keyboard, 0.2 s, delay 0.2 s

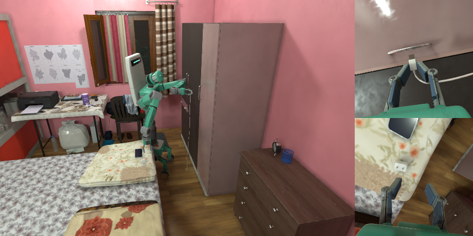R -288 1123 1742, 2 100 2, 92 -2 40, 56. L 160 743 2382, 94 0 -34, 0 100 0, 16. Base. Camera 1892, 0 41 91, 100 0 0

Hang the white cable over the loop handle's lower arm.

R> d35 r34 w28 i5 q2 l5 L> d9 f4 w2 x16
